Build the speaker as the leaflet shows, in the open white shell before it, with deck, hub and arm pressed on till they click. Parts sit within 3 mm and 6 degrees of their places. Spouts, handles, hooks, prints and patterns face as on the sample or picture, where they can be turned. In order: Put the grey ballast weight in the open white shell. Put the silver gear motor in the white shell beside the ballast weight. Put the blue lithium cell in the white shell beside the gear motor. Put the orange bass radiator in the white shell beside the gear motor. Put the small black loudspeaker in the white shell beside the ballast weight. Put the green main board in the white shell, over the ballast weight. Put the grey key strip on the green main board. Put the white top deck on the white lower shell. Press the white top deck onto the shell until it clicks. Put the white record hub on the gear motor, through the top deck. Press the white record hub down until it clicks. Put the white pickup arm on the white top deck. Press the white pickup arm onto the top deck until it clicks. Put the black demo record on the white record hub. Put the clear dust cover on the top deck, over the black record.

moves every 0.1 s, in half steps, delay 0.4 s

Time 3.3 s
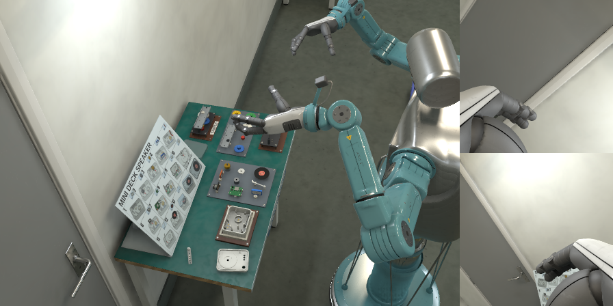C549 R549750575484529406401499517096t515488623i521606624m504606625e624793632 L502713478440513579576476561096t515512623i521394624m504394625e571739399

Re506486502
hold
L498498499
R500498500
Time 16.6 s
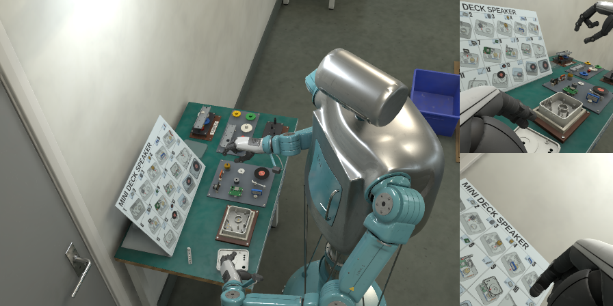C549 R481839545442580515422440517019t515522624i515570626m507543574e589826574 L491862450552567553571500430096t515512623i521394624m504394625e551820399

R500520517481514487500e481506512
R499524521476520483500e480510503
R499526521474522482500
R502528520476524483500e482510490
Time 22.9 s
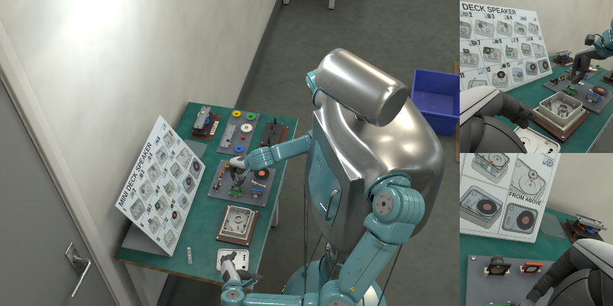C549 R483878547487599490441500581007t515530624i516559625m507544563e570835566 L491862450552567553571500430096t515512623i521394624m504394625e551820399

R501482396501470498500
R501482401500472500500
R501498420500478500500
R501522449500486500500
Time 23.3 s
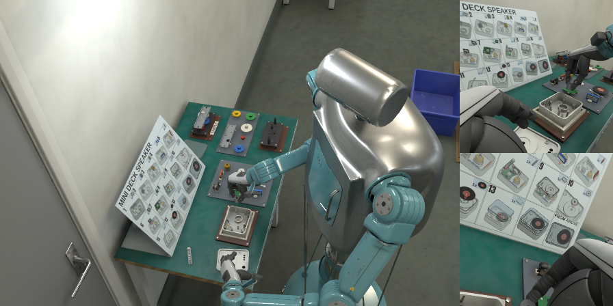C549 R483874525489599489426499567007t515530624i516559625m507545563e566837559 L491862450552567553571500430096t515512623i521394624m504394625e551820399

R500532477
R501526492498498499500
R500514500
R499506502
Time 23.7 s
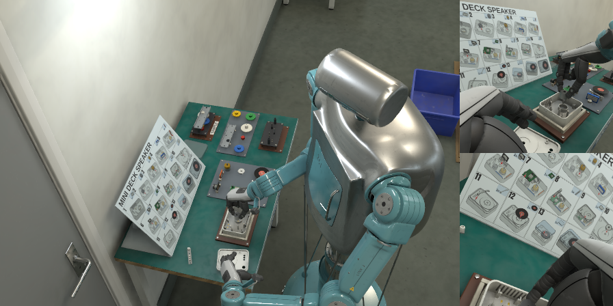C549 R483873505492599488414499552007t515530624i516559625m507545563e560838549 L491862450552567553571500430096t515512623i521394624m504394625e551820399

hold
Rt503519494
hold
R500504500
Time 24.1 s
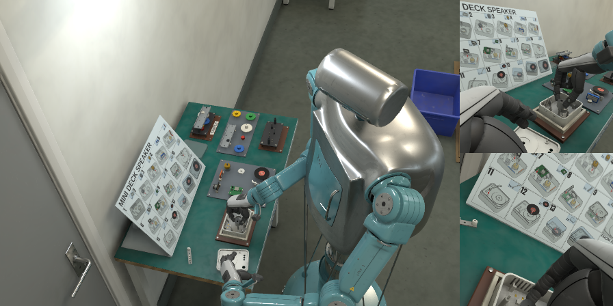C549 R483877504492599488414500551007t515530624i516559625m507545563e560838549 L491862450552567553571500430096t515512623i521394624m504394625e551820399

R502512501
R502520501
R502524501
R500526500
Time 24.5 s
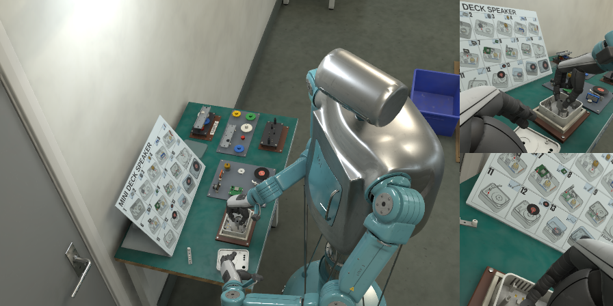C549 R483877504492599488414500551007t515530624i516559625m507545563e560838549 L491862450552567553571500430096t515512623i521394624m504394625e551820399

R499526502
R499518502
hold
R500502500
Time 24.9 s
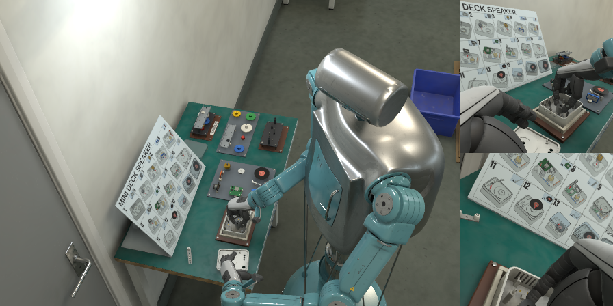C549 R483882504492599488414500551007t515530624i516559625m507545563e560838550 L491862450552567553571500430096t515512623i521394624m504394625e551820399

hold
hold
Rt501510497i501491497
Rt501500500i500499500
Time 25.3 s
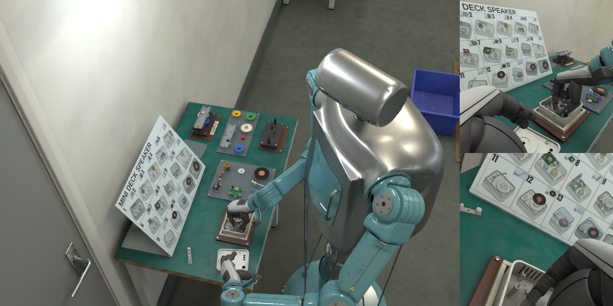C549 R483885504492599488414500551007t515530624i516559625m507545563e560838550 L491862450552567553571500430096t515512623i521394624m504394625e551820399

Rt500499500i500501500
Rt500498500i500501500
Rt500498500i500502500
hold
hold
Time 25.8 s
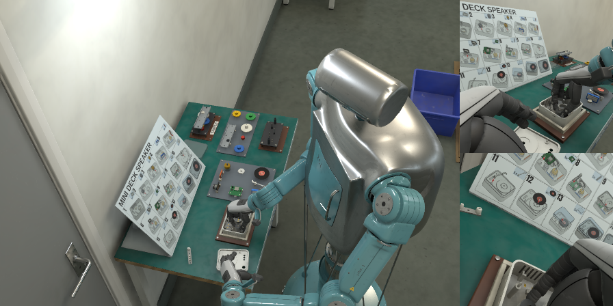C549 R483885504492599488414500551009t516529624i515560625m507545563e560838550 L491862450552567553571500430096t515512623i521394624m504394625e551820399

Ri500503500m500500502
hold
hold
Rm500499501
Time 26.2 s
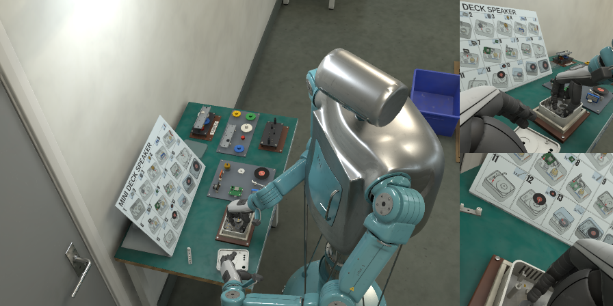C549 R483885504492599488414500551012t515527624i515563625m507545563e560838550 L491862450552567553571500430096t515512623i521394624m504394625e551820399

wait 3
R500480500t500501500
R501460504497500501500
R498450525495508502500m500500502
R494454553492516506500m499500505
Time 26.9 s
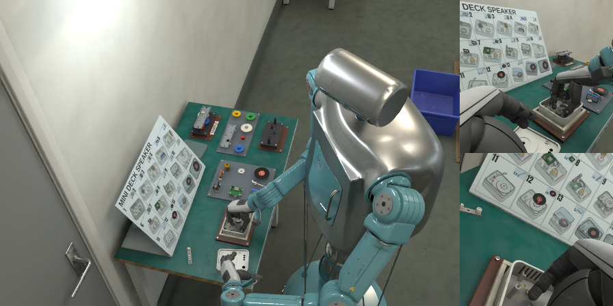C549 R483885504492599487414500551013t515526624i516565625m507544565e560838550 L491862450552567553571500430096t515512623i521394624m504394625e551820399

R491470580488524511500i500501500m499500504
R490488598485530512500e519490572
R490496605485534514500m500500502e519486579
R490498607484534515500m500500502e530484566
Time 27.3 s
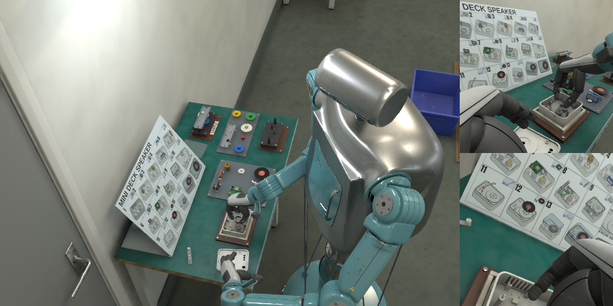C549 R482875509489598484417500556012t516527624i516565625m507544567e562838553 L491862450552567553571500430096t515512623i521394624m504394625e551820399

R490498605486534516500m500500502e546484538
R490498605488532517500m500500502e546484525
R490500605490532518500m500500502
R490500605490534518500m500500502
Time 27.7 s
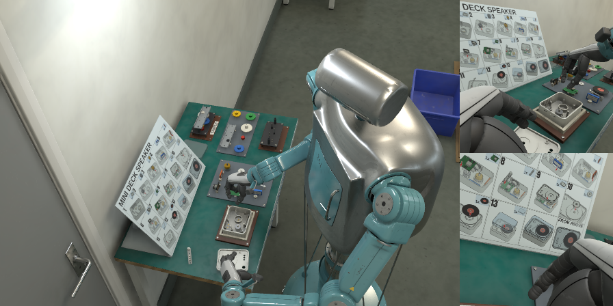C549 R480874531475594477432500573012t516527624i516566626m506543570e568835567 L491862450552567553571500430096t515512623i521394624m504394625e551820399

R491500603491534520500m500500502
R492500601491534520500m500500502
R492506593493530519500
R491516578497526516500
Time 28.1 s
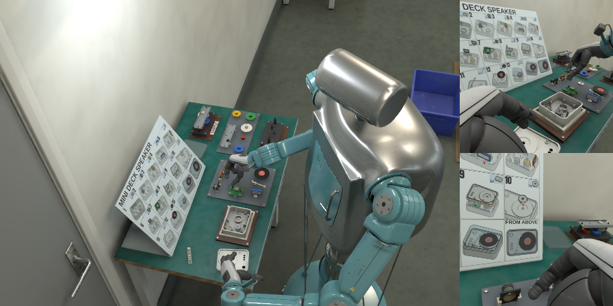C549 R477873550460589476449500586012t516527624i516566626m506543572e575832572 L491862450552567553571500430096t515512623i521394624m504394625e551820399

R494528547499516510500
R498534518e496502499
R501524504e495500502
hold
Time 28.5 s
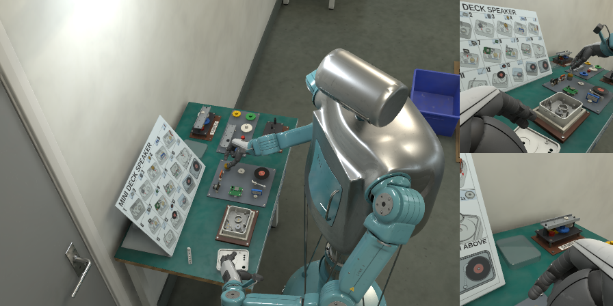C549 R475874571444581482470500595012t516527624i516566626m506543574e580829575 L491862450552567553571500430096t515512623i521394624m504394625e551820399

hold
hold
Rt500494501i500506500
hold
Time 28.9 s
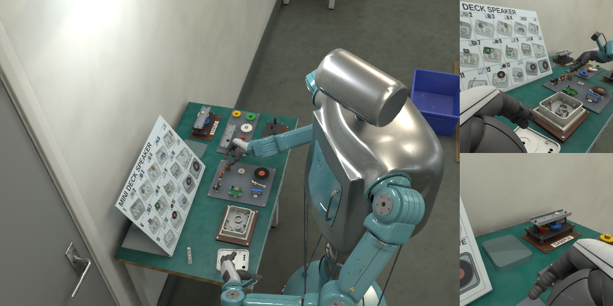C549 R474879575441579484474500597012t516527624i516566626m506543574e580830575 L491862450552567553571500430096t515512623i521394624m504394625e551820399

Rt500494500
hold
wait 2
R500506500500502500500
R500516500
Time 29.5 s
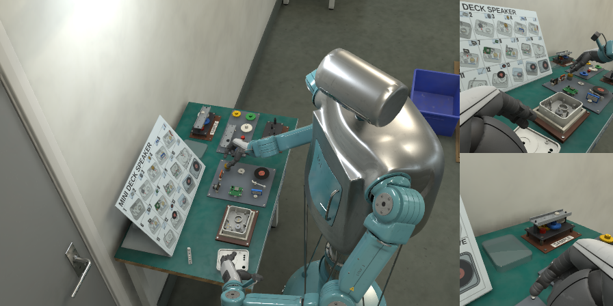C549 R474879575441579484474500597020t515522625i516572626m506543574e580830575 L491862450552567553571500430096t515512623i521394624m504394625e551820399

R500524500
R500526500
R500524500
R500518500
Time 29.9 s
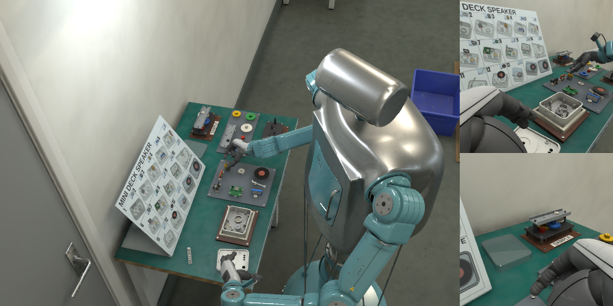C549 R474880575440579485475500597022t515521624i516572626m506543574e579830574 L491862450552567553571500430096t515512623i521394624m504394625e551820399

R500512500
hold
hold
hold
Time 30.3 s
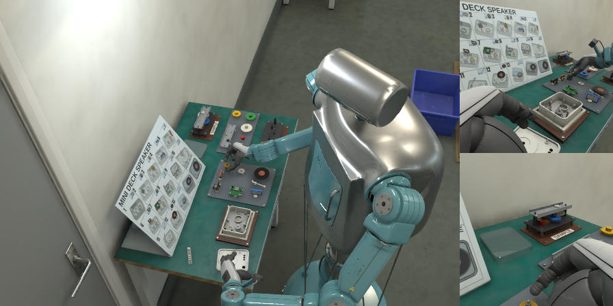C549 R474885575440579485475500597022t515521624i516572626m506543574e578831573 L491862450552567553571500430096t515512623i521394624m504394625e551820399

Rt500505500i500495500
hold
Ri500495500
Rt500504500i500495500
Rt500503500i500495500
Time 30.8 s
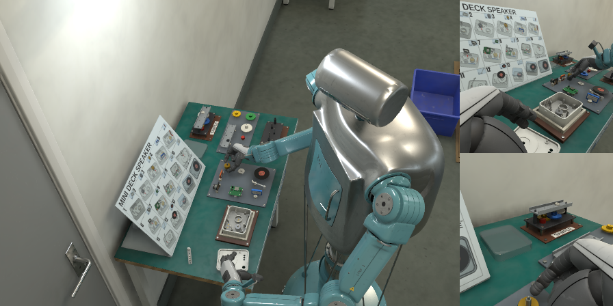C549 R474886575441579485475500597021t515521624i516572626m506543574e578831573 L491862450552567553571500430096t515512623i521394624m504394625e551820399

Rt500503500i500495500
Rt500503500i500494500
Rt499500500i500498499
Rt500506499i501493498m500500499
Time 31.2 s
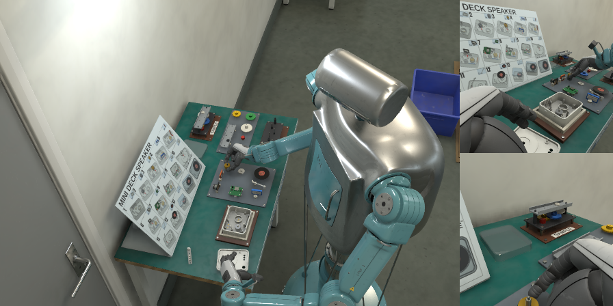C549 R474886575441579485475500597012t516527624i516565626m506543574e578831573 L491862450552567553571500430096t515512623i521394624m504394625e551820399

Rt501512497i502488496m500500497
Rt501516495i502485495
Ri502486495m500500497
Rt501516495i502485495m500500497
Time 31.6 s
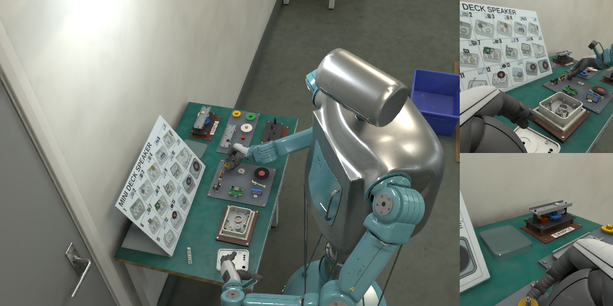C549 R474886575440579485475500597011t515527624i516562625m506543574e578831573 L491862450552567553571500430096t515512623i521394624m504394625e551820399

Rm500500497
Rm500500497
Rm500500497
hold
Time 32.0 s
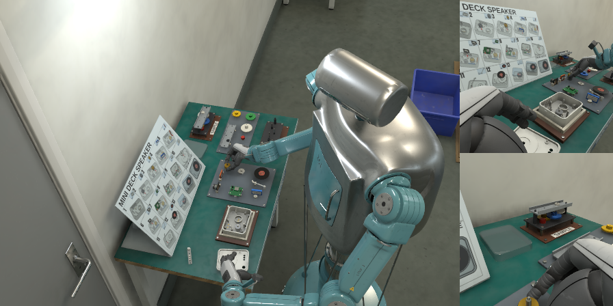C549 R474886575441579485475500597009t515529624i516562625m506544571e578831573 L491862450552567553571500430096t515512623i521394624m504394625e551820399

R500492500m500500497
R501476498
R503464484500498500500m500500497
R507460456500494500500
R510468429500492500500e502500501
R513480411498490499500m500501499e500502494
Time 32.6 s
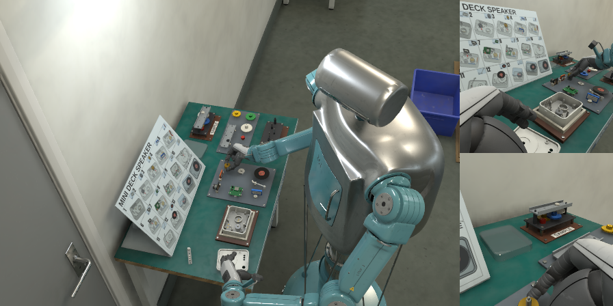C549 R474885575440579485475500597009t515529624i516562625m507544566e578831573 L491862450552567553571500430096t515512623i521394624m504394625e551820399

R513488405498488499500e495506490
R514490401500488500500e490508486
R517490400500488500500e482508490
R516490402500488500500e481510487
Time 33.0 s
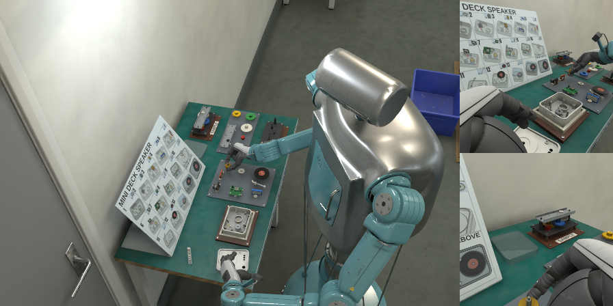C549 R476877564441579482471500596009t515529624i516562625m507544564e580830573 L491862450552567553571500430096t515512623i521394624m504394625e551820399

R513490403500486500500e476512485
R514492401498486499500e470514483
R515492404498488499500e461514484
R515492405498488499500e455514482
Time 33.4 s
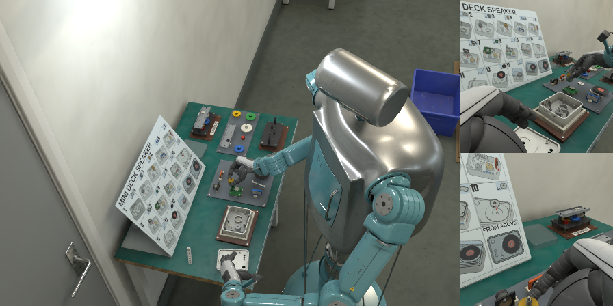C549 R480875543443579477463500593009t515529624i516562625m507545563e577832570 L491862450552567553571500430096t515512623i521394624m504394625e551820399

R512504426500490500500e459510483
R507528456501494498500e477506488
R504534482e492502493
R502526494498498499500
